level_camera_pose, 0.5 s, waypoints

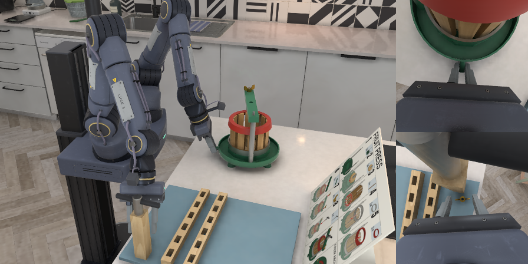R -154 723 780, -3 90 -44, -100 0 6, 50. L 47 755 1228, 37 93 -2, -4 -1 -100, 13. Base. Camera 789, -1 49 87, 100 1 0
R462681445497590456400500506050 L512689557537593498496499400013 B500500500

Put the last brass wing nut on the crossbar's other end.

R462689445 L512689557537593498496500400000
